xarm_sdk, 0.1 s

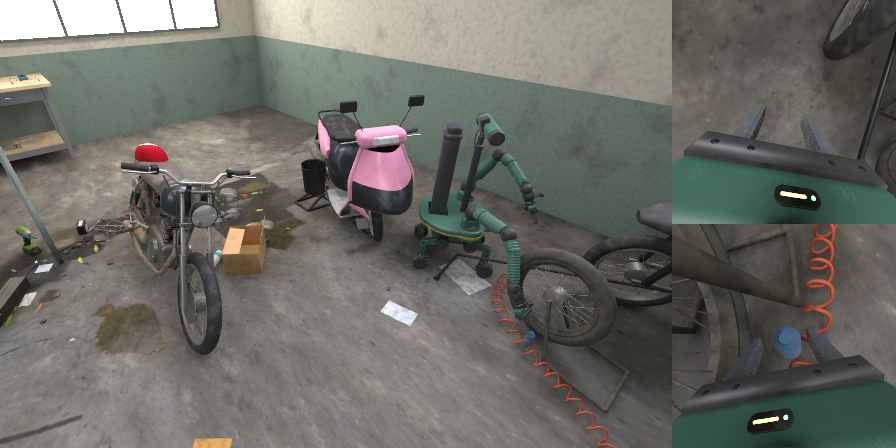R 404 -774 125, 49 -41 -77, -64 -77 0, 74. L 508 -41 432, 47 0 -88, 0 -100 0, 61. Base. Camera -432 -2358 1786, -17 81 -56, 98 21 1
right.set_servo_cartesian([403.8, -774.4, 125.0, -179.9, -39.7, -39.7])
right.set_gripper_position(570)
left.set_servo_cartesian([508.2, -40.6, 431.8, -179.9, -27.9, -0.2])
left.set_gripper_position(468)
base.move(0.0, 0.0, 0.0)

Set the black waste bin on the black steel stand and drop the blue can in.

right.set_servo_cartesian([411.9, -783.2, 99.7, -180.3, -40.1, -39.9])
right.set_gripper_position(531)
left.set_servo_cartesian([508.2, -40.4, 431.8, -179.9, -27.9, -0.1])
base.move(0.0, -0.2, 0.0)
